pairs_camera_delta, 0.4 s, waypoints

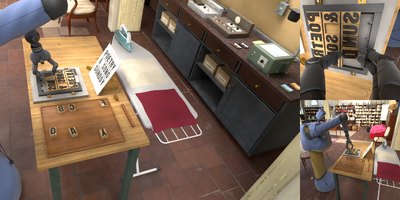R -638 -161 1524, 2 70 71, -91 30 -27, 46, tips 0 -35 177, 15 34 178, -15 34 178. Base. Camera 1917, 18 -74 -64

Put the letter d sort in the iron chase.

position x=-2 y=+10 z=+12 rotation rx=+0.0 ry=+0.1 rz=+0.0 grip=-15 thumb thumb_x=+0 thumb_y=+10 thumb_z=-3 index index_x=+0 index_y=-8 index_z=-2 middle middle_x=+0 middle_y=-8 middle_z=-2 | base forward=+0 left=+0 turn_left=+0.0
